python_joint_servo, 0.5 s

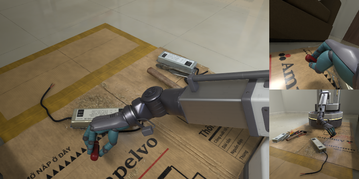R joints -10 61 120 81 -45 -78, 639 278 104, 0 56 -83, 73 57 38, 16, tips 13 28 122, 20 59 122, 5 59 123, -13 61 120, -28 56 107. Torso joints 10. Camera 325 434 655, 51 -53 -68, -72 -69 0
arm.servo_j([-0.180, 1.070, 0.120, 1.416, -0.778, -1.368])
arm.gripper.move(0.016)
arm.move_thumb(0.013, 0.028, 0.122)
arm.move_index(0.020, 0.059, 0.122)
arm.move_middle(0.005, 0.059, 0.123)
arm.move_ring(-0.013, 0.061, 0.120)
arm.move_little(-0.028, 0.056, 0.107)
torso.move(0.010)

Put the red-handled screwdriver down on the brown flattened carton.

arm.servo_j([-0.215, 1.197, 0.168, 0.857, -1.021, -0.910])
arm.gripper.move(0.001)
arm.move_thumb(0.017, 0.072, 0.097)
arm.move_index(0.020, 0.034, 0.112)
arm.move_middle(0.005, 0.044, 0.116)
arm.move_ring(-0.012, 0.054, 0.118)
arm.move_little(-0.028, 0.056, 0.108)
